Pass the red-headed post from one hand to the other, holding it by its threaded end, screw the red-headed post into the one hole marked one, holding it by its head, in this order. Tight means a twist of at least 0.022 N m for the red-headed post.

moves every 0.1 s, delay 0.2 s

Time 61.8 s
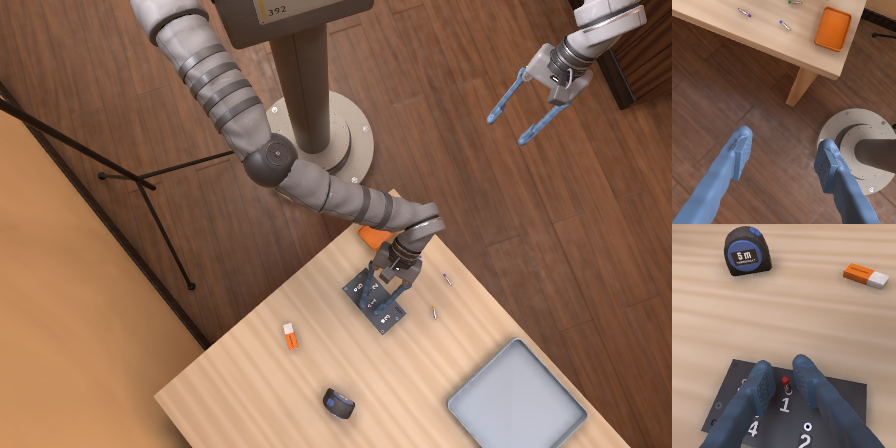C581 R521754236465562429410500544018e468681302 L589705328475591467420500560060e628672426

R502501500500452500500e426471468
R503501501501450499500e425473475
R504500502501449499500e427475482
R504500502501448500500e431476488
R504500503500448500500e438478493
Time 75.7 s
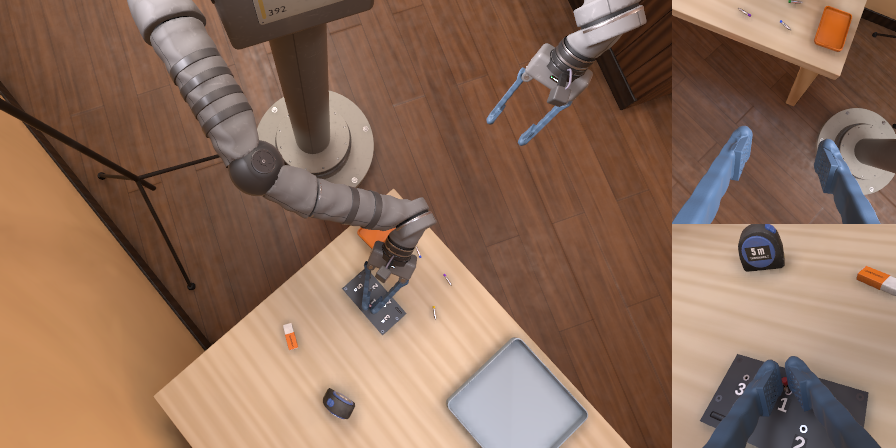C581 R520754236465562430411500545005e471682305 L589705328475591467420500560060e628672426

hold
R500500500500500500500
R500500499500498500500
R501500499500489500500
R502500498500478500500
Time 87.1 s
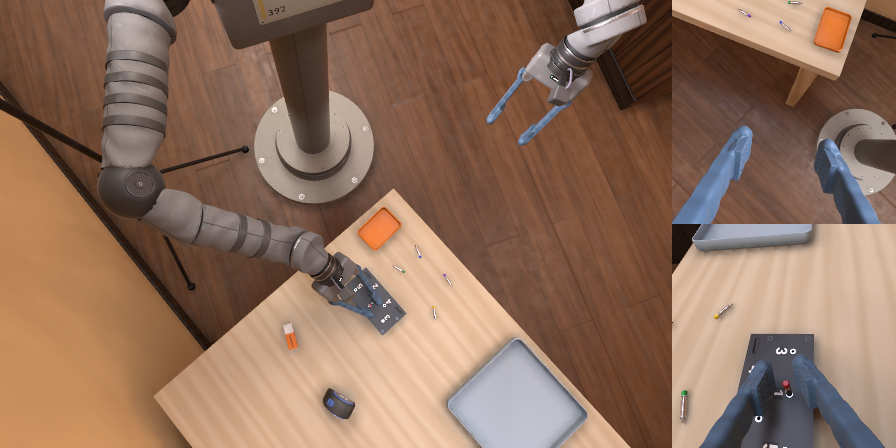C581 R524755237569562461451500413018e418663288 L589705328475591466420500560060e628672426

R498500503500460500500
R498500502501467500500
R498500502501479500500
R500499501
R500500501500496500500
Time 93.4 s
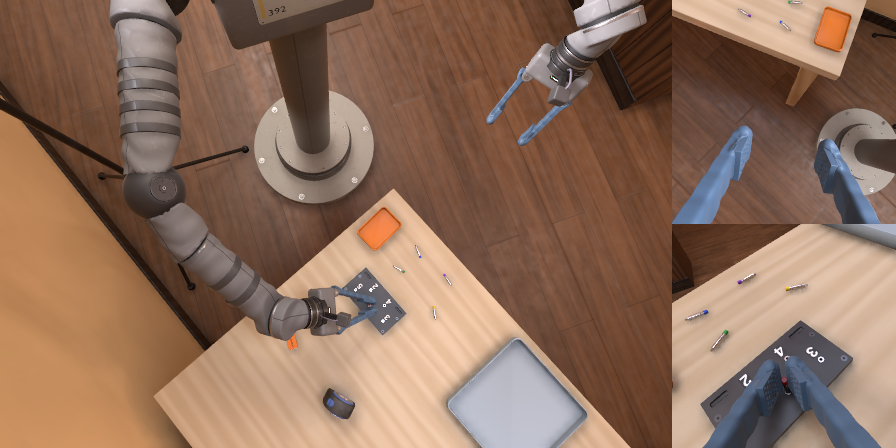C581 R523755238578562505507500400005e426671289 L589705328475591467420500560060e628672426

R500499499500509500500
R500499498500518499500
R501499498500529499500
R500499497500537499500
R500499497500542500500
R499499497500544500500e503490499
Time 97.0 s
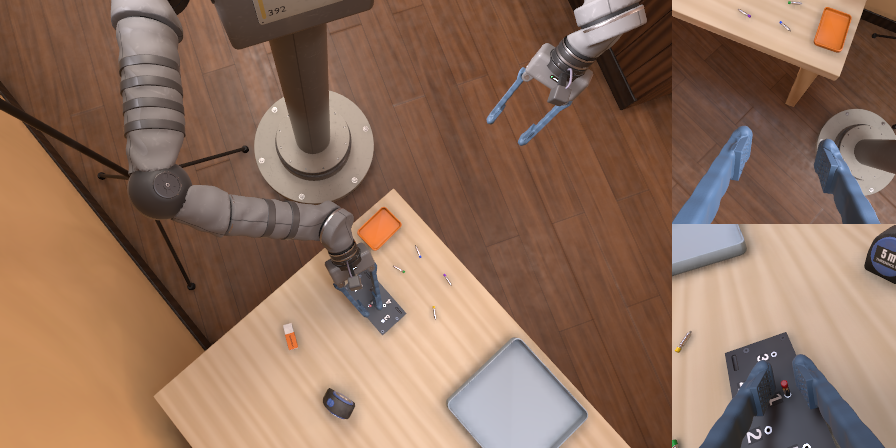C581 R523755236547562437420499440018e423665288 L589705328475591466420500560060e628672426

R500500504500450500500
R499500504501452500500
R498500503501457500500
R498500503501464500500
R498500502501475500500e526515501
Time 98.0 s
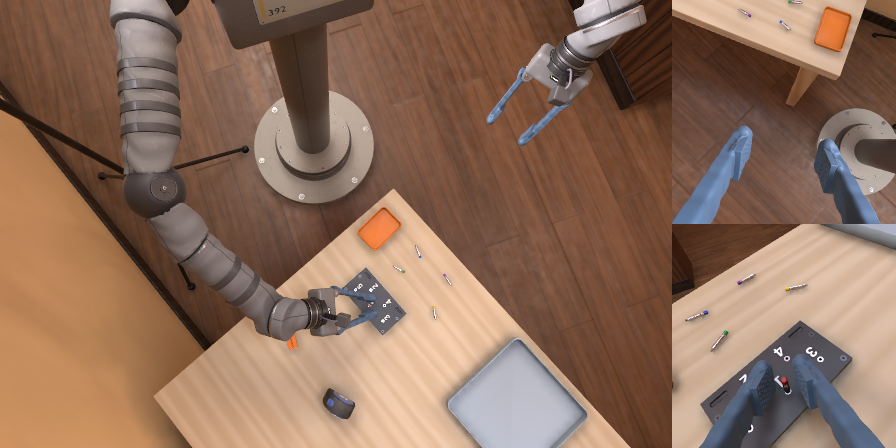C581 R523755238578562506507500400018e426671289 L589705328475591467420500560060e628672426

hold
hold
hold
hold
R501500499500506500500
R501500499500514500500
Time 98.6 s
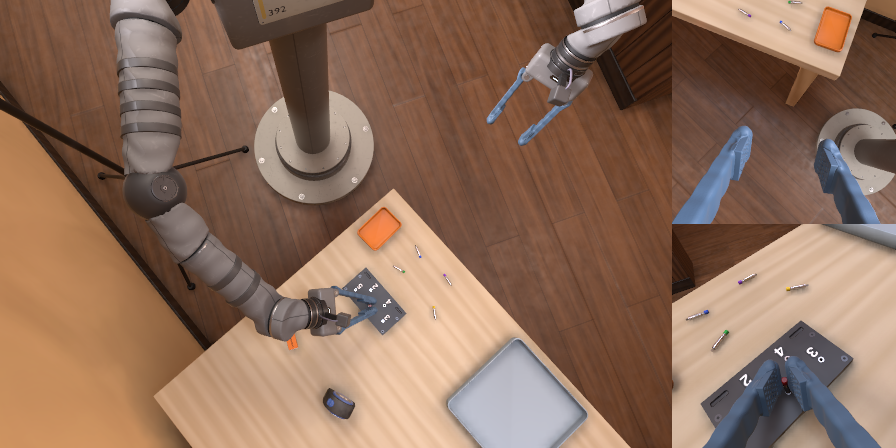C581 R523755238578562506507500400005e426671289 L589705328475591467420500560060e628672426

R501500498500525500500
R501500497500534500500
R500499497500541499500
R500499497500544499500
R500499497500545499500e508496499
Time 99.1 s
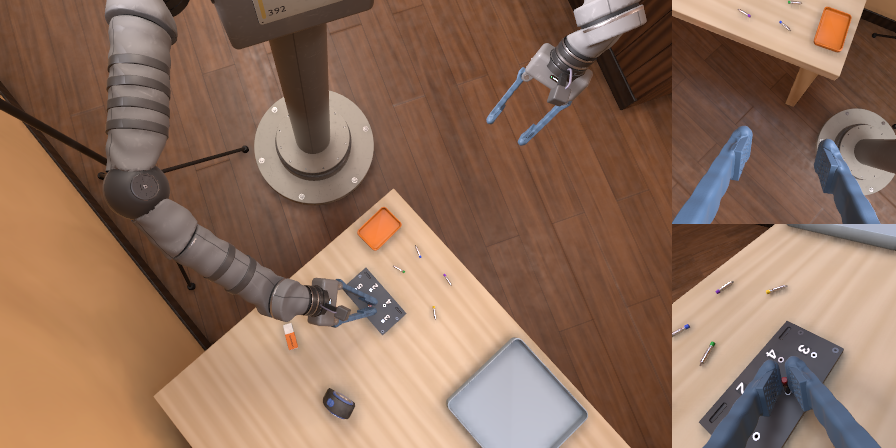C581 R523755237576562482477500403005e418665288 L589705328475591467420500560060e628672426

R499499497500544500500e520503499
R499499497500544500500
R498499497500544500500
R498500498500545500500
R498500498500545500500
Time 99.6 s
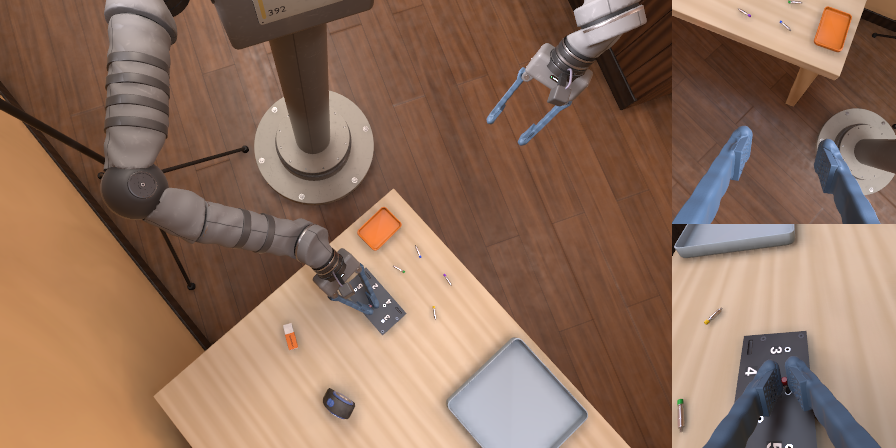C581 R523755236550561439422500437005e425666288 L589705328475591467420500560060e628672426

R498500498500545500500e563520511
R498500498500545500500
R498500499500545500500
R498500499499545500500
R498500500499541501500
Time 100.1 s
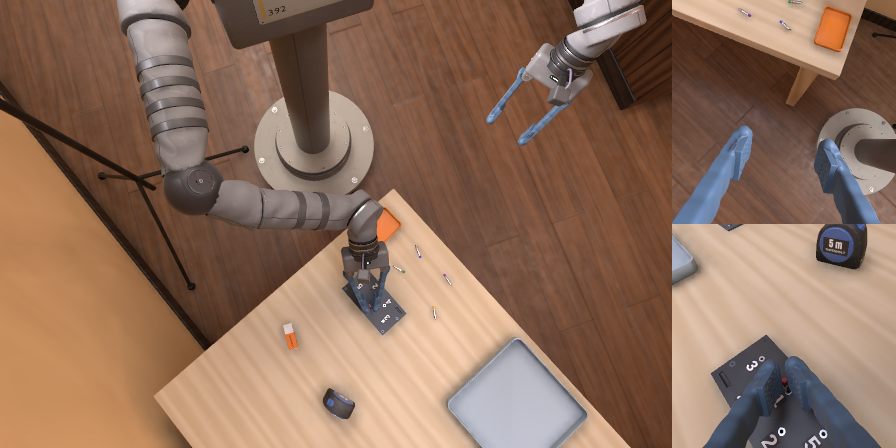C581 R521755236502562422400500498005e450675293 L589705328475591467420500560060e628672426

R498500500499534500512
R499500500499523500500
R499500500
hold
hold
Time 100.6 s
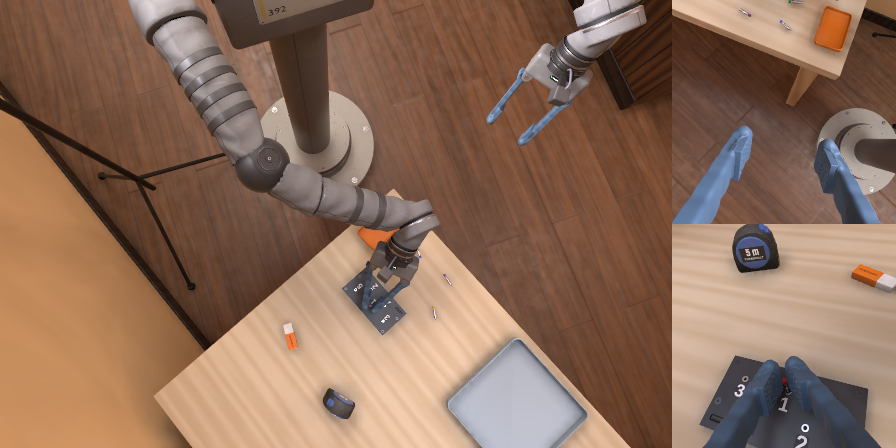C581 R520755236463562430412499547004e472683305 L589705328475591467420500560060e628672426

hold
hold
R501500499500493500500
R501500499500484500500
R502500498500472500500e451480470
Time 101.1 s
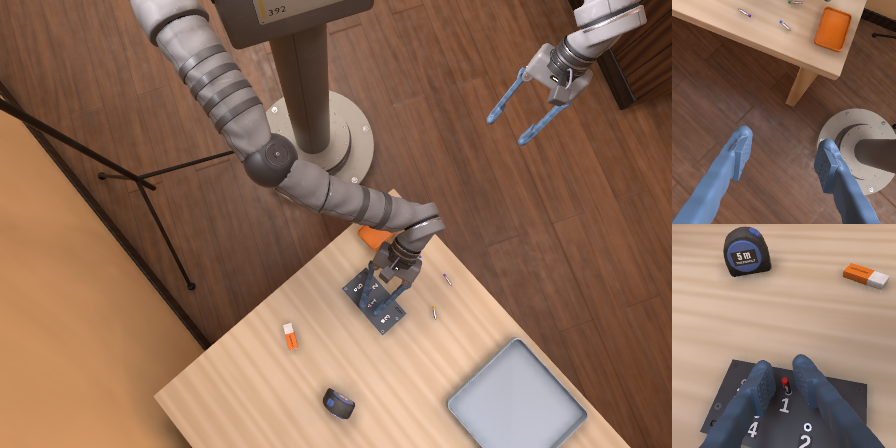C581 R521755236463561430412500547018e471683305 L589705328475591467420500560060e628672426

R502500499501461500500e436474466
R503500500501453500500e427472468
R503501501501450500500e424473473
R503501502501449500500e426474480
R504501503501448500500e430475487
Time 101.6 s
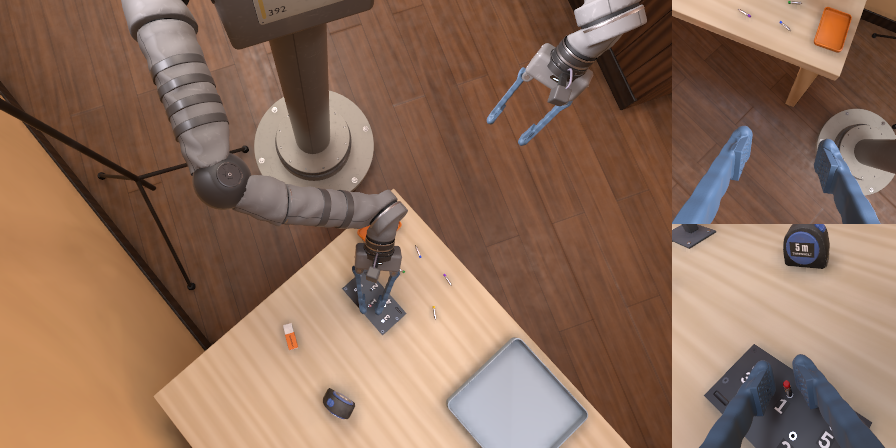C581 R522754235505561421400499494018e446674292 L589705328475591466420500560060e628672426

R504500503501448500500e436477492
R503500504501447499500e445480496
R503500504501448499500
R501500504501448500500
R501500504500450500500
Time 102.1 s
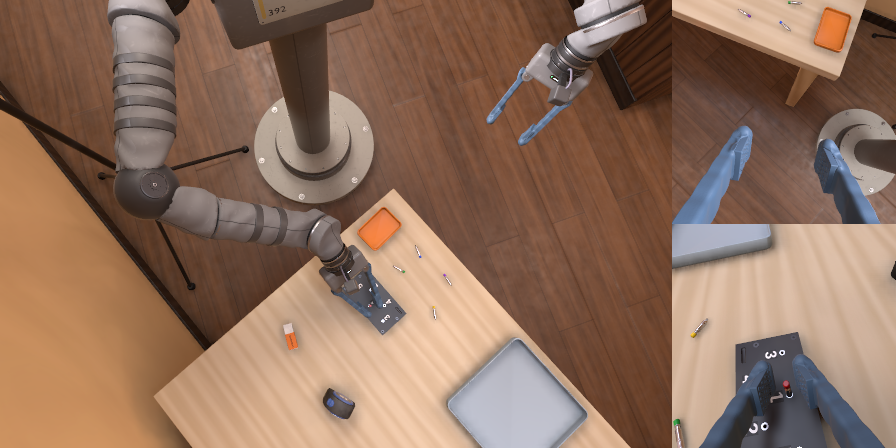C581 R523755236557561445431500428018e421664288 L589705328475591466420500560060e628672426

R499500503500452500500
R499500503501455500500
R498500503501461500500
R499500503501470500482
R498500502500483500500
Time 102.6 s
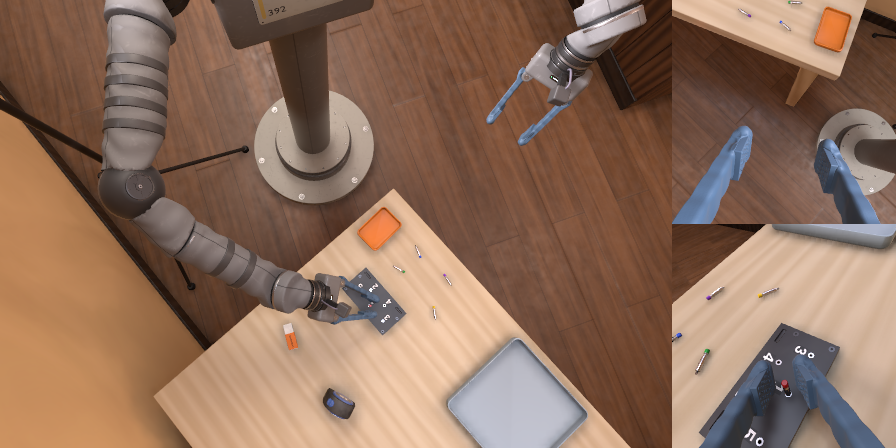C581 R524755238578562493492500400018e421668289 L589705328475591467420500560060e628672426

R500500501500492500500
hold
R500500500
hold
R500500500500503500500
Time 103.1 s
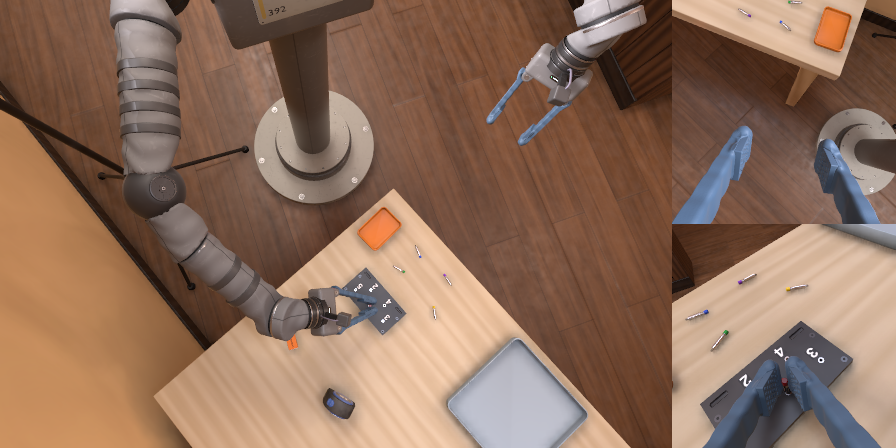C581 R523755238578562506508500400004e425672289 L589705328475591467420500560060e628672426

R500500499500511500500
R500500498500521500500e480484499
R500500498500531500500e477480499
R500500497501538499500
R500500497501542499500
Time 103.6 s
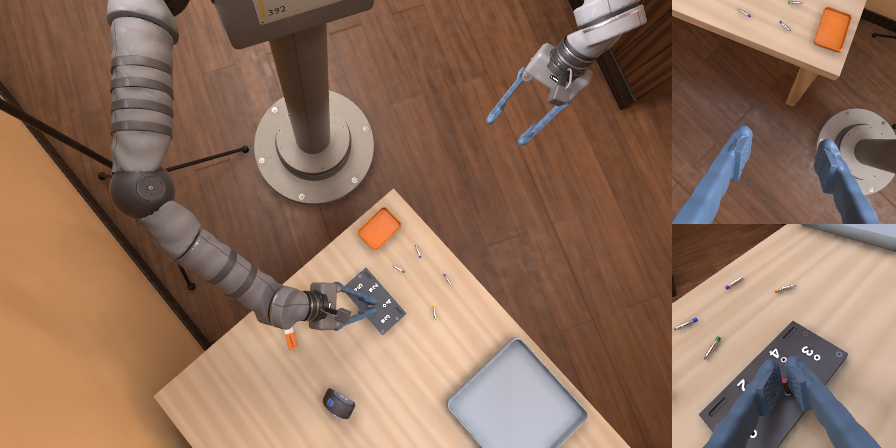C581 R523755238578562489487499401005e420667289 L589705328475591467420500560060e628672426

R499500497500544499500e506491499
R499499497500545500500e517498499
R498499497500545500500e527506499
R498500497500544500500
R498500498500544500500
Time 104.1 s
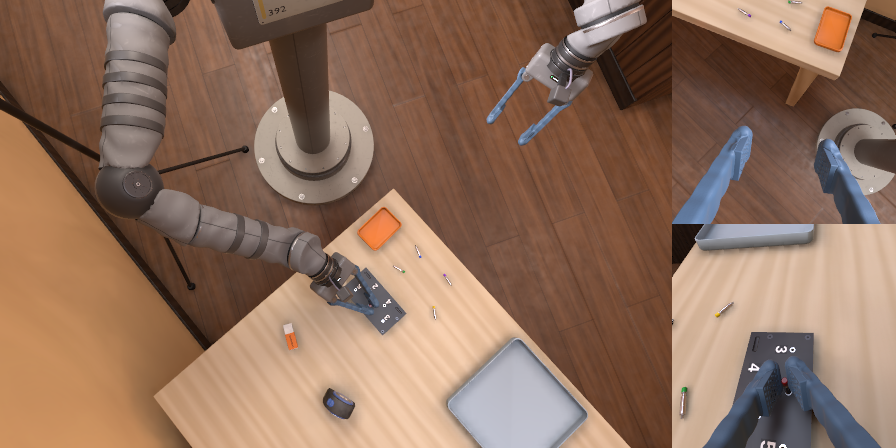C581 R523755237556561445430500429005e421664288 L589705328475591467420500560060e628672426

R498500498500545501500
R498500498500545501500
R497500499500545500500e564521514
R497500499499545500500
R497500499499545500500
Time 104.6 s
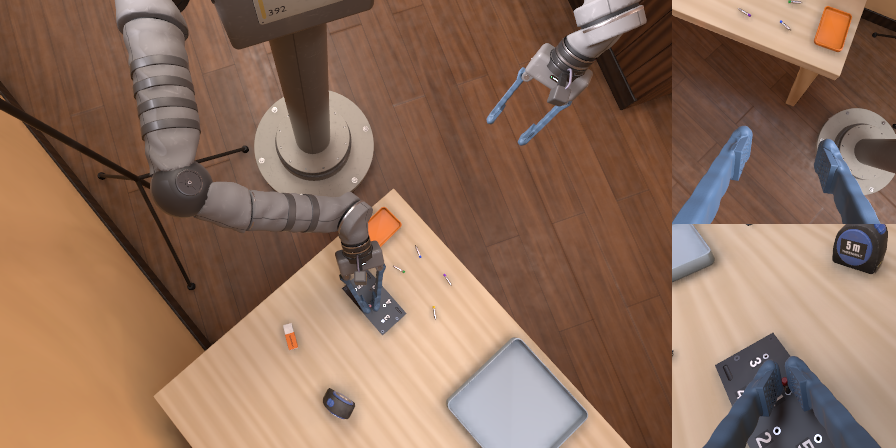C581 R522755236511562422401500486005e443672291 L589705328475591467420500560060e628672426

R498500500499543500500
R498500500500537500500
R498500501500528500512
hold
R500500500499507499500
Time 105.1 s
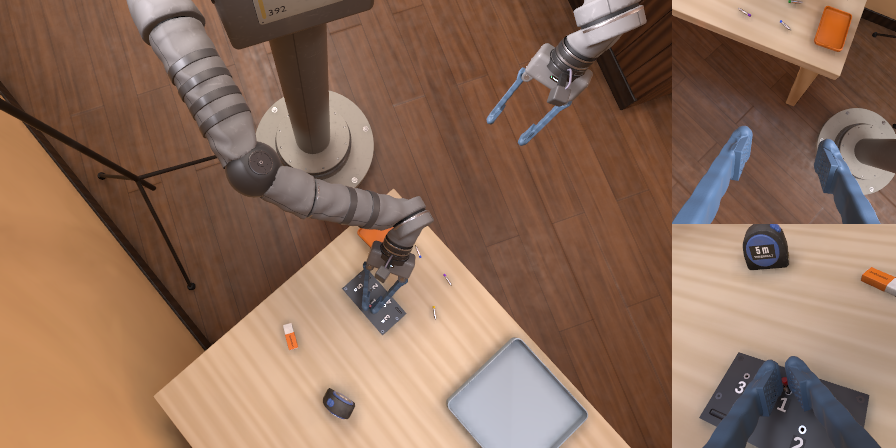C581 R520755236466562429410499543005e469681303 L589705328475591467420500560060e628672426

R500500500
hold
hold
R501500499500496500500
R501500499500488500500
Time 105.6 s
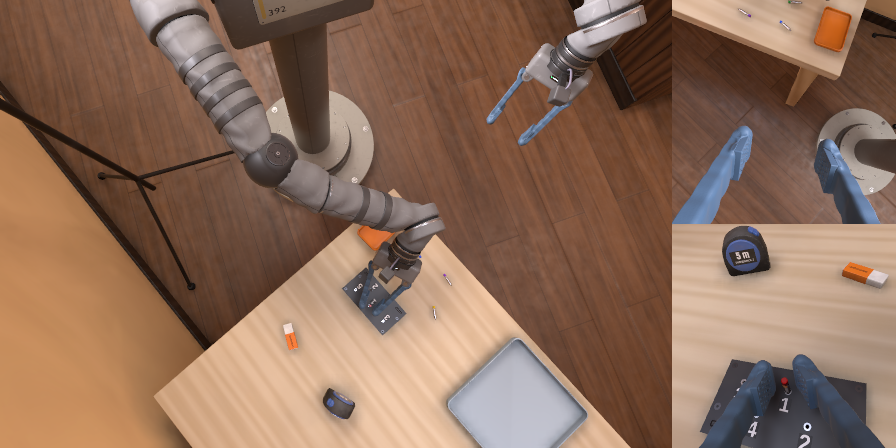C581 R520755236462562431413500548018e472683306 L589705328475591467420500560060e628672426

R501500498500477500500e461483474
R502500499500465500500
R502500499500456500500
R503501501501451500500
R503501502501449500500
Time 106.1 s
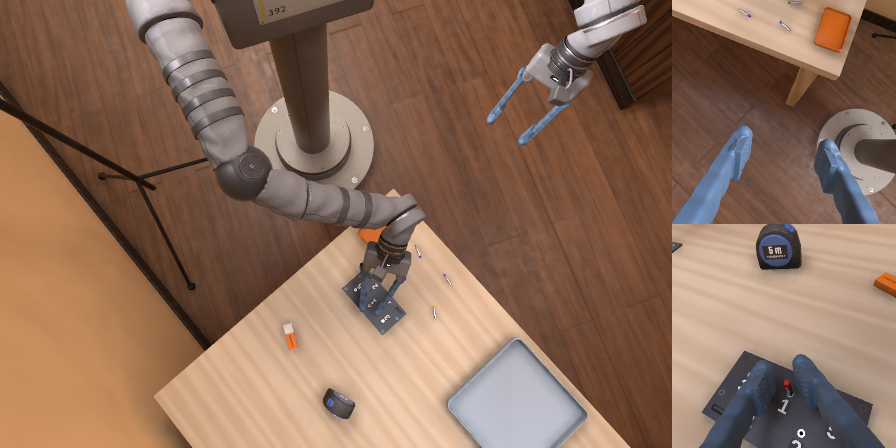C581 R521754235488561421401500515018e455676295 L589705328475591466420500560060e628672426

R504501503501448500500e429474484
R504500503501448500500e435474490
R504500503501447500500e443477495
R503500504501447500500e452483498
R502500504501448499500e463490500
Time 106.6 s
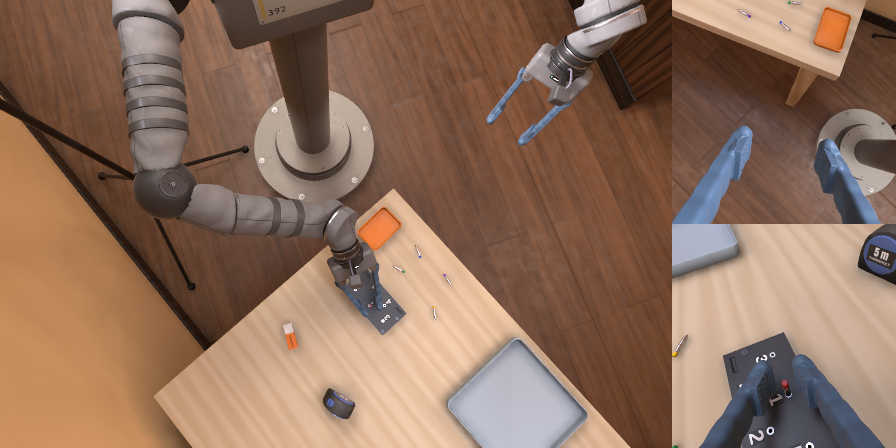C581 R523755236544562435417499444018e427666288 L589705328475591466420500560060e628672426

R501500504500449499500
R500500504500451500500
R498500503500453500500
R498500503501459500500
R498501502501466500500
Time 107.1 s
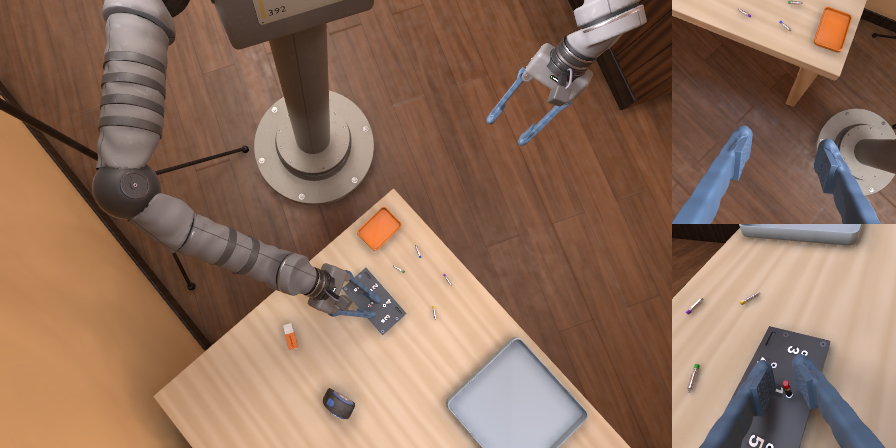C581 R524754237576562480476499403018e418666288 L589705328475591467420500560060e628672426

R499500502501478500500
hold
R500499501500496500500
hold
hold
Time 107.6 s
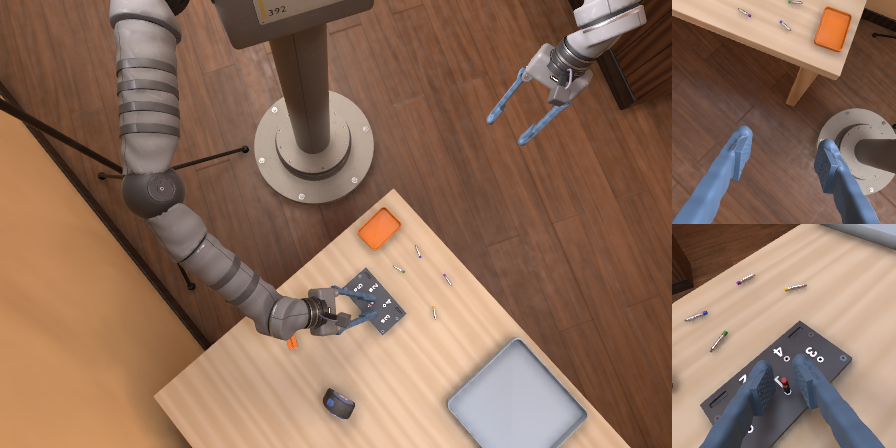C581 R523755238578562506507500400018e425672289 L589705328475591467420500560060e628672426

hold
R500500500500500500482
hold
hold
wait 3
R500500500500504500500
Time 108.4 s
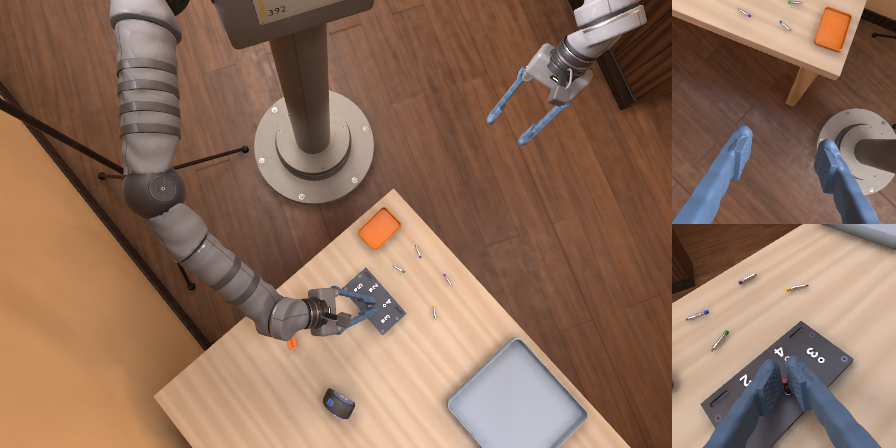C581 R523755238578562506508500400005e425672289 L589705328475591467420500560060e628672426

R500500499500512500500
R500501498500522500500e479484499
R501501498500532499500e478480499
R500500497500539499500
R500500497501543500500
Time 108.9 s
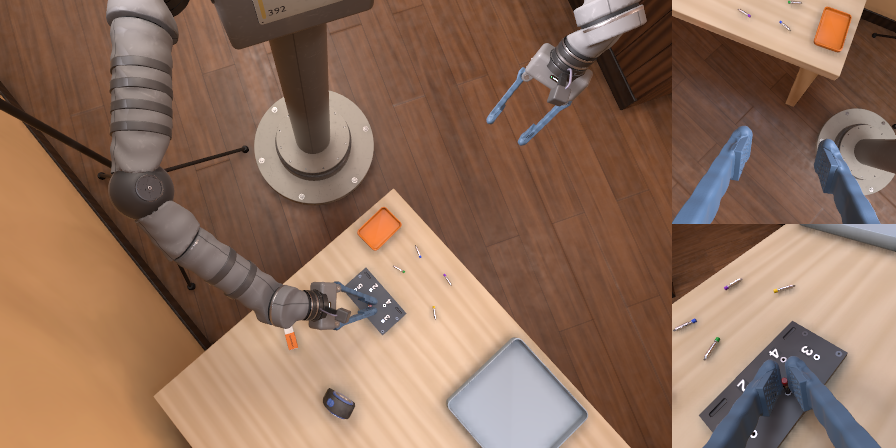C581 R523755238578562488486500401005e419667289 L589705328475591467420500560060e628672426

R499500497501544500500
R499500497501544500500e520497499
R499500497500544500500e530504499
R498500497500544500500e540510501
R498500498500545500500e547515503
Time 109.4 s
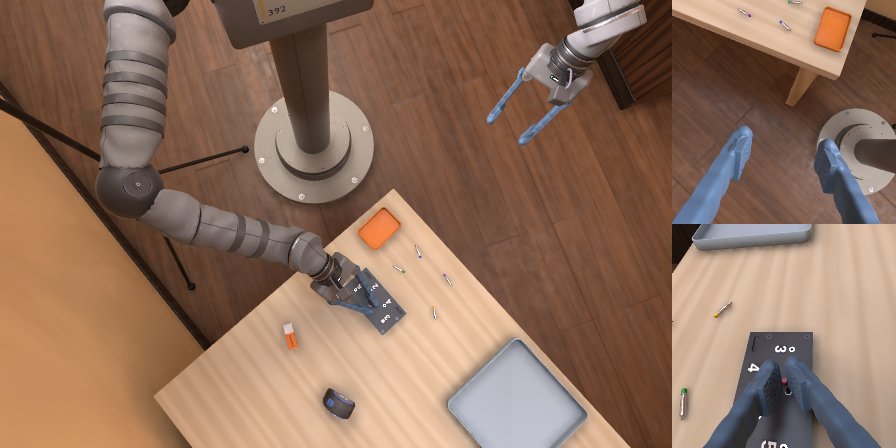C581 R523755237556562444429500430005e422664288 L589705328475591467420500560060e628672426

R498500498500545500500
R498500498499545500500
R497500499499545501500
R497500499499545500500
R498500499500545500500e570524527
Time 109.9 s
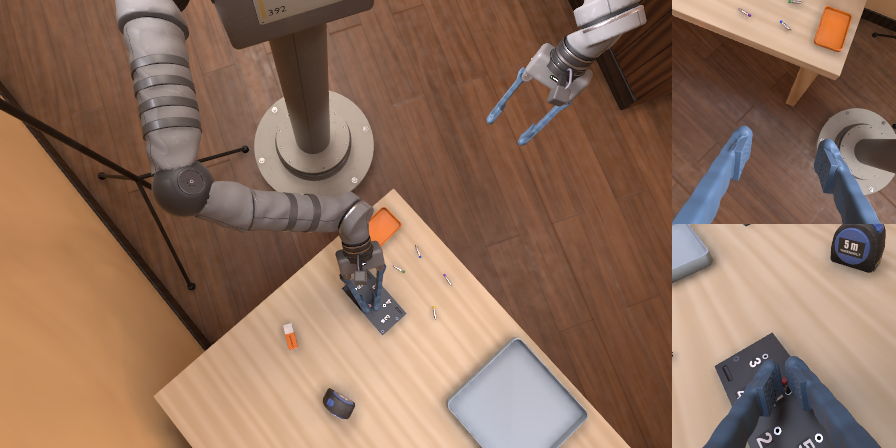C581 R522755236510562422401500488005e443672291 L589705328475591467420500560060e628672426

R498500500500542500500
R498500500500536500500
R498500501499526500512
R499500500499515500500
hold
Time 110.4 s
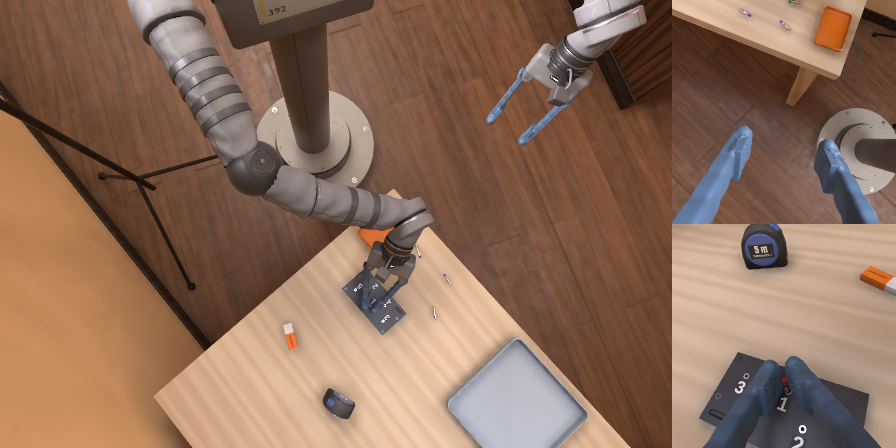C581 R520755236466562429410499543005e469681303 L589705328475591467420500560060e628672426

R500500500
hold
hold
R501500500500496499500
R501500499500487499500
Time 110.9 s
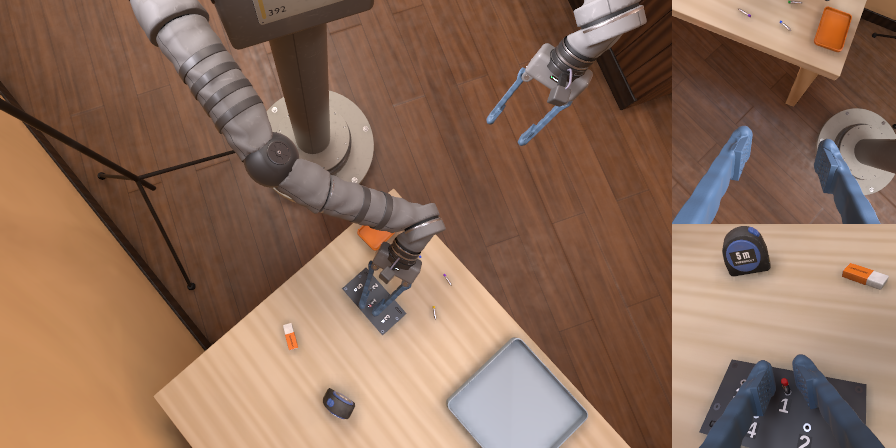C581 R520755236462561431412499548018e472682306 L589705328475591467420500560060e628672426

R501500498500476500500
R502500498500463500500e441476467
R503500499500455500500
R503501501501451500500
R503501502501449500500
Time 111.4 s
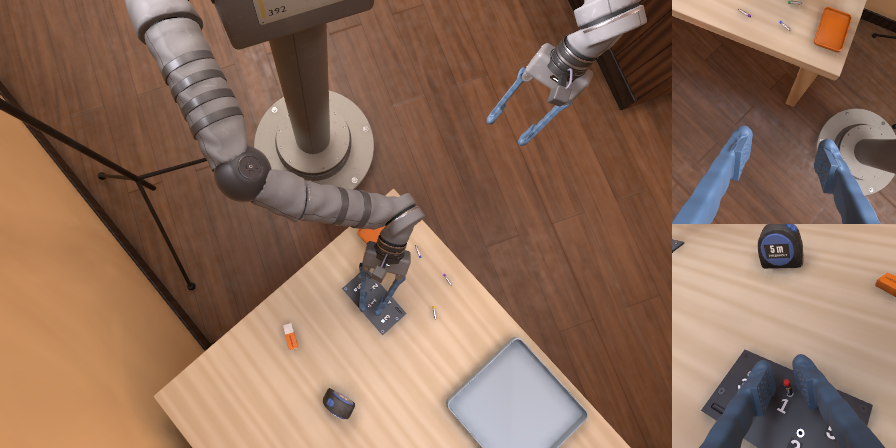C581 R521754235490561421401500513018e455675295 L589705328475591466420500560060e628672426

R504501502501448500500e429475485
R503500503501448500500e435476490
R504500503501448499500e443478495
R503499504501448499500
R502500504500448499500
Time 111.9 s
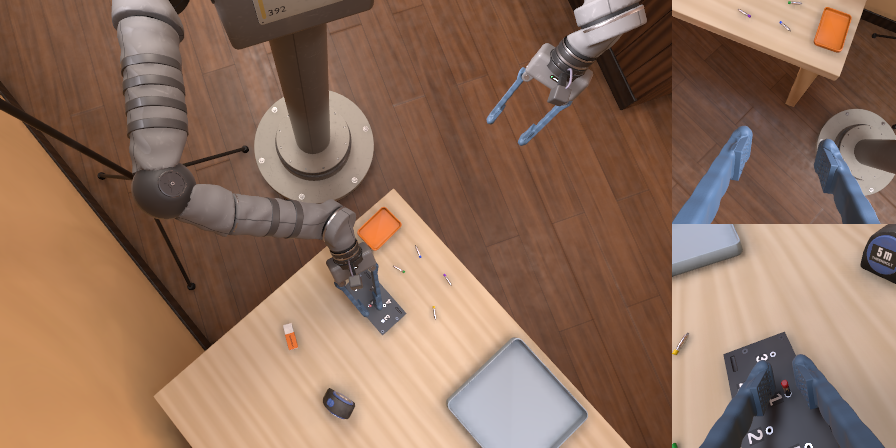C581 R523755236545562435418500443018e427665288 L589705328475591466420500560060e628672426

R501500504500449500500
R500501504500451500500
R499500503501454500500
R498500503501460500500
R497500502500467500482
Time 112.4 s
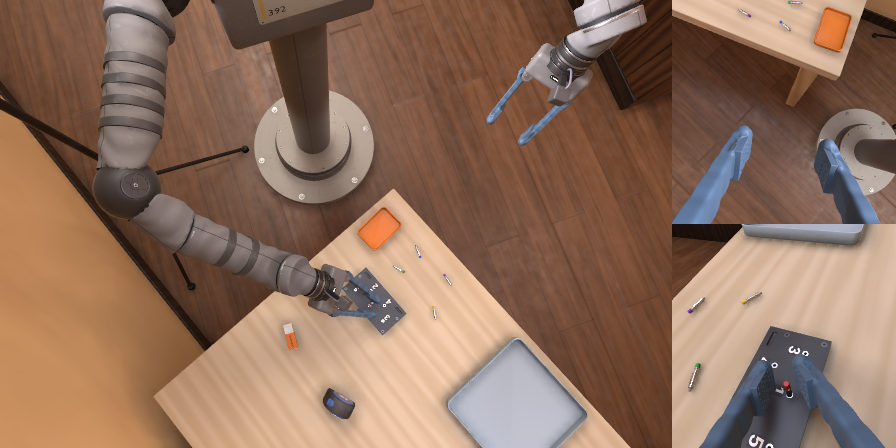C581 R524755238577562481477500403018e418666289 L589705328475591467420500560060e628672426

R498500502500479500500
hold
hold
R501500500500499500500
hold
